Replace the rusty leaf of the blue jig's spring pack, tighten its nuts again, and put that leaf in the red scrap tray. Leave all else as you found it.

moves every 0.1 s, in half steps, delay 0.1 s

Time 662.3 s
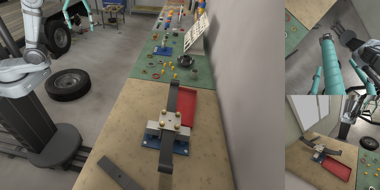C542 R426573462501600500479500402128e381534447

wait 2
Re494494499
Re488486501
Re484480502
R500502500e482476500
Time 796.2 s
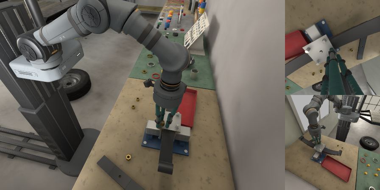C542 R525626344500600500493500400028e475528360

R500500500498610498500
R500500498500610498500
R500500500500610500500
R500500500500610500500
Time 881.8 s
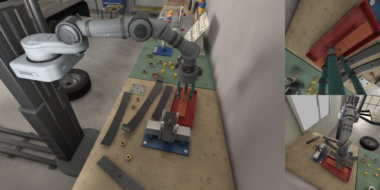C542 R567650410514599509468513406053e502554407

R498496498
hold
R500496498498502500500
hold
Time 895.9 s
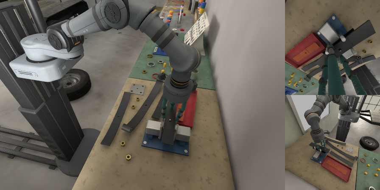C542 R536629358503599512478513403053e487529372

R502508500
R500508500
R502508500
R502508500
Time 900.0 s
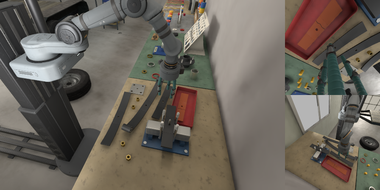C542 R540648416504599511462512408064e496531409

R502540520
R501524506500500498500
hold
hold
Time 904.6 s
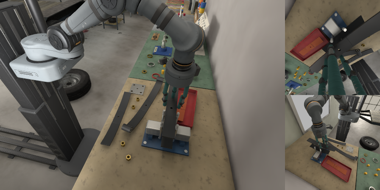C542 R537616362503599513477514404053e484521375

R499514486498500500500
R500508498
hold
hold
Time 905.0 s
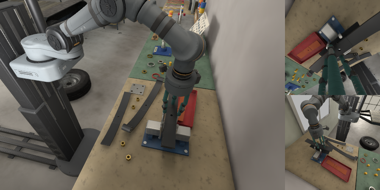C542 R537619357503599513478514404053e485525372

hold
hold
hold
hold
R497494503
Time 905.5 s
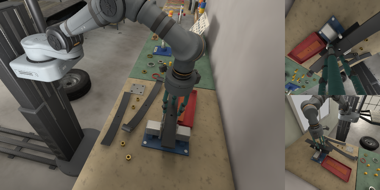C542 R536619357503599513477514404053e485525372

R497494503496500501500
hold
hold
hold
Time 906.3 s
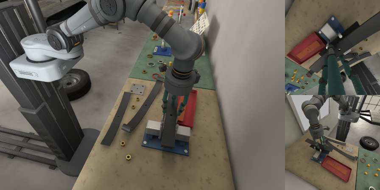C542 R536620358503599512477512403053e485524373

R500506500
R498506498
R498504500
R498504500
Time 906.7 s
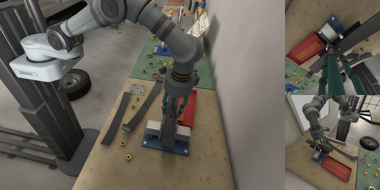C542 R536622358503599512477513403053e485525372

R498506500
R498506500
R500506500
R500506500
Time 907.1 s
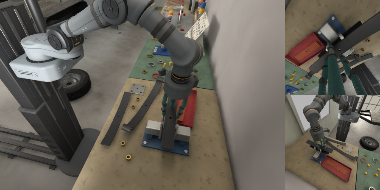C542 R536625358503599512477512403053e486526372

R498506500
R498506500
R498506500500500500500
R500506500
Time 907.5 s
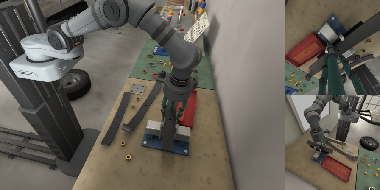C542 R536627358503599512477512403053e486527372

R500506500
R498506500
R498506500
R498506500
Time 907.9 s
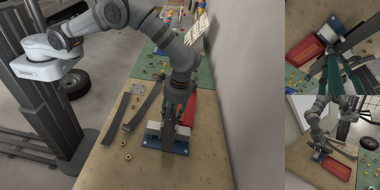C542 R536630358503599513477513403053e487529372

R500506500
R500506500
R498506500
R498506500
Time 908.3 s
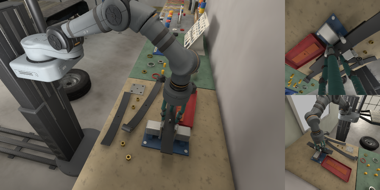C542 R536632358503599512477513403053e488530371

R498506500
R500502500
R500498500
R500502500500500500505
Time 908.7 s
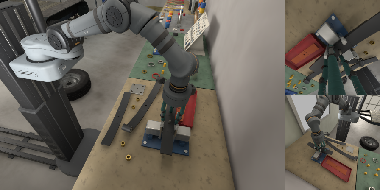C542 R536634358503599512477513403053e488531371

R500498500
R500502500
hold
hold
hold
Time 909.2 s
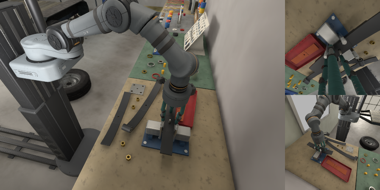C542 R536634358503599512477513403053e488531371

hold
R500500500500500500510
R500498500
R500480500
R500458500
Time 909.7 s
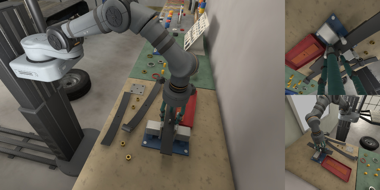C542 R536633358503599512477513404064e488531371

R500438500
R500428500
R496442501
R487464507
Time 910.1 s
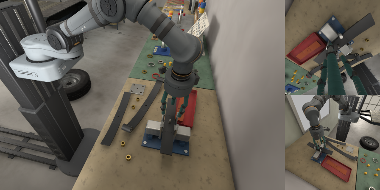C542 R536620358504599512477513403064e485525372

R467484516
R448494524
R430498534
R423500538
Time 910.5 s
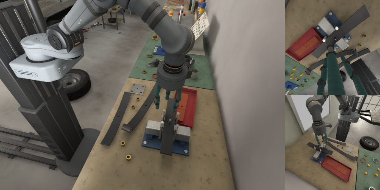C542 R528616362504599512477513403064e480516375

R430504534
R441512528
R437530531
R428548535
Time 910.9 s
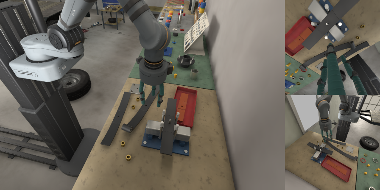C542 R513618369504599512477512403064e471506380

R421556539
R419558541
R421558541502498500500
R424556538
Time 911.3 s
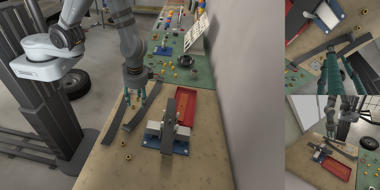C542 R494632379504599512477513403064e470505381

R439548528
R454540523e510528508
R462538521e496532517
R460542523e486538520
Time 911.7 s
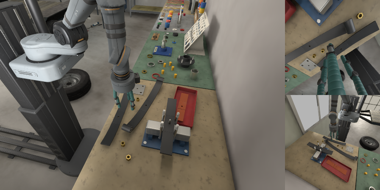C542 R484641384503599513478513403064e472509381

R459546520
R462550515
R468548511
R479540509
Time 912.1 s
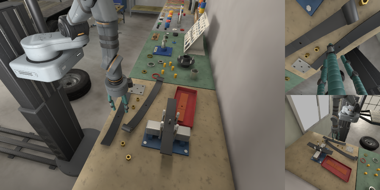C542 R475651388503599513478513403064e468518385

R491526504
hold
hold
hold
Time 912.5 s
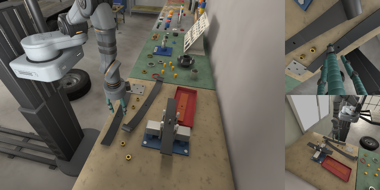C542 R473656389503599513478513403064e466524386

R500500500
hold
hold
R502500498
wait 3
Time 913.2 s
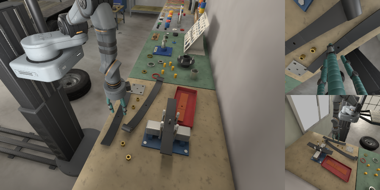C542 R474656389503599513478513403064e467524386

R500510500
R500518500
R498524502
R500526502
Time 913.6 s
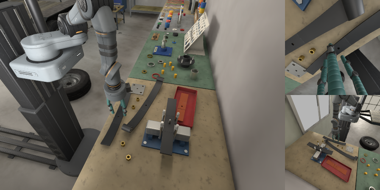C542 R474659389503599513478513403064e467528386

R500520500
R500514500500500500484
R500506498
R500502498
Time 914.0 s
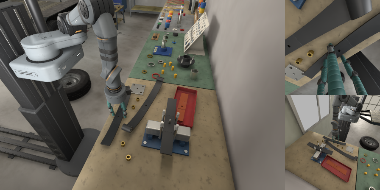C542 R474663389503599513478513403059e467531386

hold
hold
hold
hold
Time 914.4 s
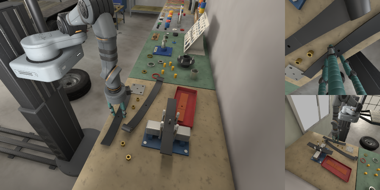C542 R473663389503599513478513403054e467531386

R500502500500498500504
hold
hold
R500502500500500500500
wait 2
R500484500
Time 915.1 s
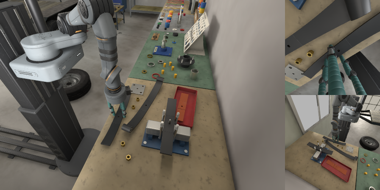C542 R473663389503599513478513403053e467531386

R502464500
R511434493
R518408490
R527410486
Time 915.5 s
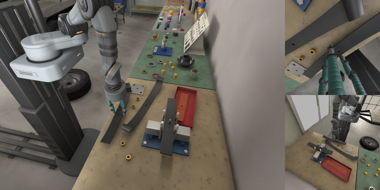C542 R475653388503599513478513403053e468518385

R529426485
R535438482e504450491
R544446476e495464495
R553450472e492476500
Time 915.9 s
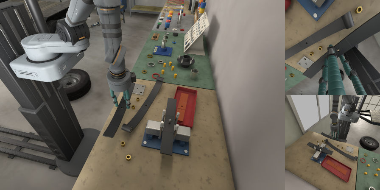C542 R483638384503599513478513403053e469506383

R564450467
R576446462496500499500
R579444459
R579446459
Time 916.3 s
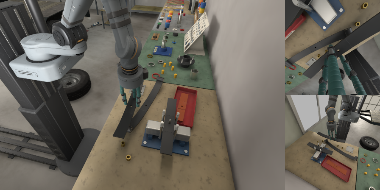C542 R495628378502599513478514403053e468504383

R579448459
R577450460498502498500
R574462463
R572476465
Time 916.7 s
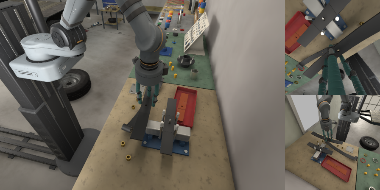C542 R512618369502599513478513403053e471506381

R578486464
R579492459
R570500466
R553506473
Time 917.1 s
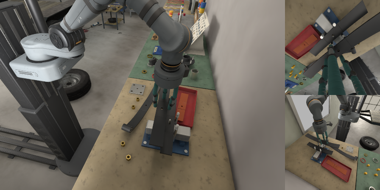C542 R530615360501599513477513403054e482520374

R530516487
R513510493
R503500497
hold
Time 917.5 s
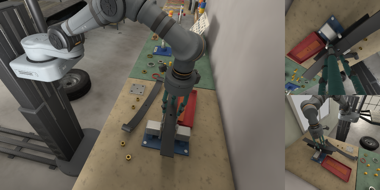C542 R536619357503599513477513403053e485525372

hold
hold
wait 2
R497492503
hold
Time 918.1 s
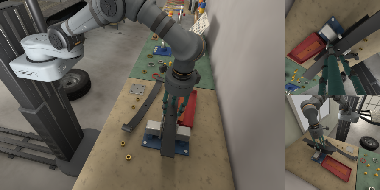C542 R536619357503599513478513403053e485525372

R496492501498500500500
hold
hold
R500494500498500500500
R500496498
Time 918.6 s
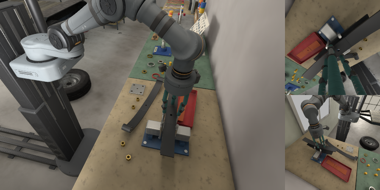C542 R536619357503599513478513403053e485524373

R498498498498498500500
R497500497
R498502498
R500504500
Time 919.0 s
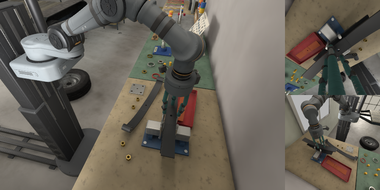C542 R536620356502599512478513403053e485525372

R498504500
R498504500
R498506498
R498506500
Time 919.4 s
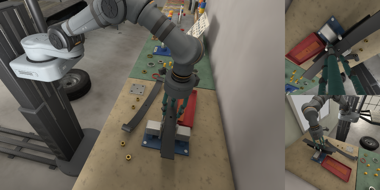C542 R536622357503599512478513403053e485526372

R500504500
R498504500
R498504498
R498504500
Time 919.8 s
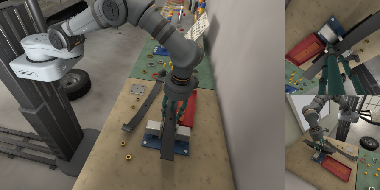C542 R536625357503599512478513403053e486527372

R500504500
R500504500
R498504500
R498504500
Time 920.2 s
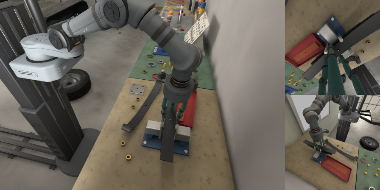C542 R536627357502599512478513403053e487528372

R498506500
R500506498
R500504498
R498508500
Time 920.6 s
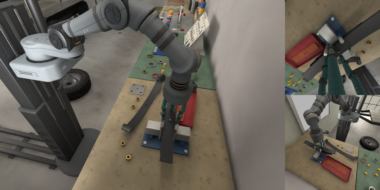C542 R536630357502599512478512403053e487530372

R498510500
R498506500
hold
hold
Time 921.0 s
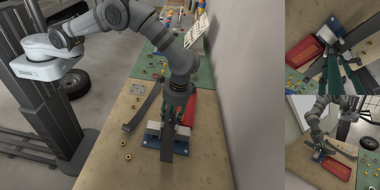C542 R536632357503599512478512403053e488530372

R500500500500500500500
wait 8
R500500500500500500510
R500498500502498500500
R500482500
R500462500
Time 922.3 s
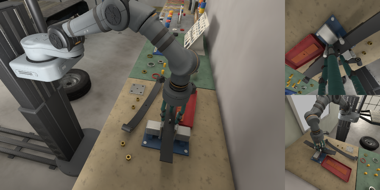C542 R536631357503599512479512403058e487530371

R500444500
R499438504
R492450520500502502500
R483468541500504502500
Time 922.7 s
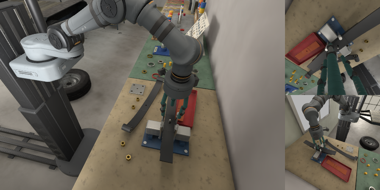C542 R536621357503599512479513403064e485525372

R471488570500506500500
R463502588500508500500
R460518595500510502500
R462530593500512502500
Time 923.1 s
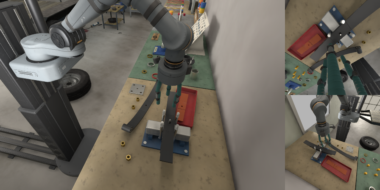C542 R530617371504599512475513404064e481514382

R463544588500510502500
R465554582500510502500
R469566573500510500500
R471576564500510500500
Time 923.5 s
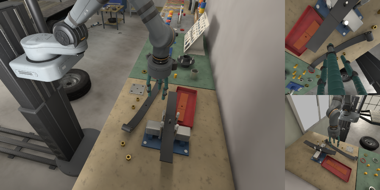C542 R523626390504599512467513407064e480511394

R475582561500512500500
R478582558500512500500
R479576552500508500500
R483566541500506500500
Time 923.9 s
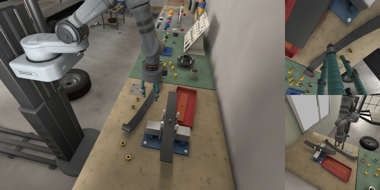C542 R516646406505599511458512410064e489521404

R487548525
R494532512
R501516504
hold
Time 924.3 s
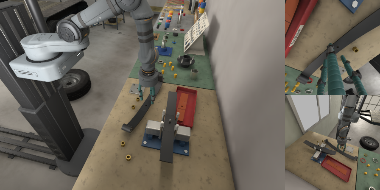C542 R514656410505599511456512411064e493527407

hold
hold
hold
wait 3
R502510500
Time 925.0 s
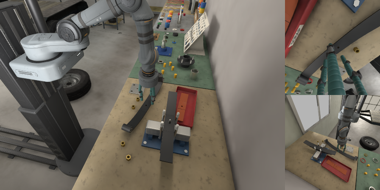C542 R514656410505599511456512411064e492527406

R502518500
R502524502500502500500
R502526502
R500520502
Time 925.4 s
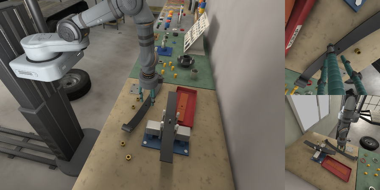C542 R515660411505599511455512411064e494531407

R500514500500500498481
hold
R498502498
hold
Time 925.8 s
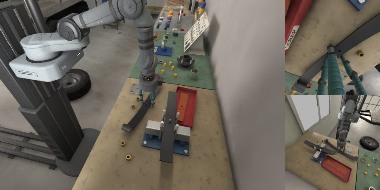C542 R515663411506599511455513411059e494533407

R502504498
hold
hold
hold
